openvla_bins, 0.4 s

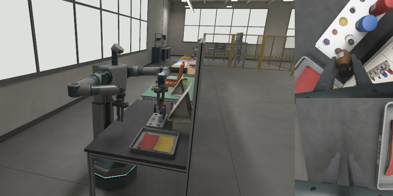R -223 179 1714, -4 96 29, 91 15 -38, 20. L 121 58 1931, -4 95 30, 82 -14 56, 37. Base. Camera 832, 3 -96 -29

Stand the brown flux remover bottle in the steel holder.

128 128 128 128 128 128 40 121 185 127 128 146 134 62 128 128 128
